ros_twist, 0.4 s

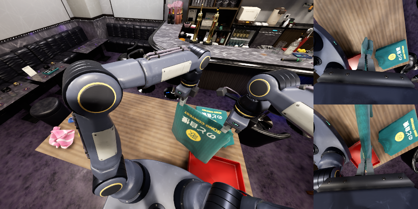R 309 -202 431, -1 0 -100, 88 -48 -1, 4. L 408 -21 431, 0 0 -100, 88 -48 0, 5. Base. Camera 47 18 819, 63 16 -76, 25 -97 0

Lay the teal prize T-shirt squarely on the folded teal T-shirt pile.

right_twist: {linear: {x: 0.010, y: -0.048, z: 0.004}, angular: {x: 0.00, y: -0.01, z: 0.42}}
right_gripper: {position: 0.000}
left_twist: {linear: {x: -0.070, y: -0.013, z: 0.003}, angular: {x: 0.00, y: 0.00, z: 0.44}}
left_gripper: {position: 0.000}
cmd_vel: {linear: {x: 0.000, y: 0.000}, angular: {z: 0.000}}
